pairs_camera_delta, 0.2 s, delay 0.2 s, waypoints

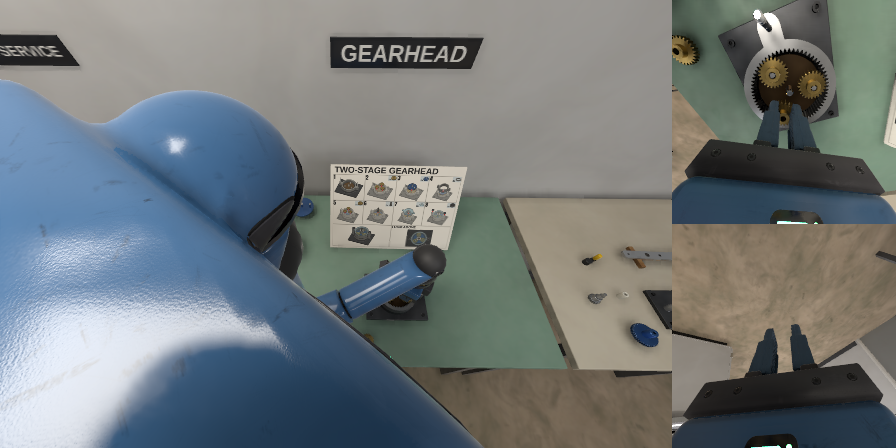R 640 752 416, 33 62 71, 68 -68 28, 22. L 210 207 793, -1 55 83, 50 -72 48, 17. Base. Head 52 57. Camera 852, 0 -55 -84

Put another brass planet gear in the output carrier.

R: position x=+0 y=-1 z=+1 rotation rx=+0.3 ry=-0.1 rz=+0.1 | L: position x=+1 y=+1 z=+4 rotation rx=+0.1 ry=+1.7 rz=+2.6 grip=-8 | base forward=+0 left=+0 turn_left=+0.0
